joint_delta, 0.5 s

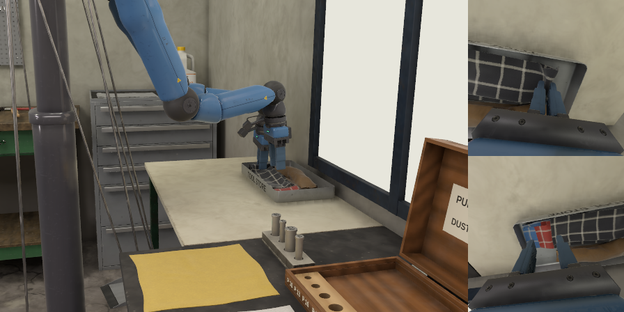R joints -19 17 82 -2 -94 19, 540 -67 905, 10 0 -100, 0 100 0, 41. L joints -10 24 60 -8 -86 11, 567 158 844, 0 14 -99, 0 99 14, 10. Torso joints 786. Base. Camera -32 -1522 1289, 27 93 -23, 96 -28 1

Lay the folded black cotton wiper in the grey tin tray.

R501460575492488498500 L508502482535524491496
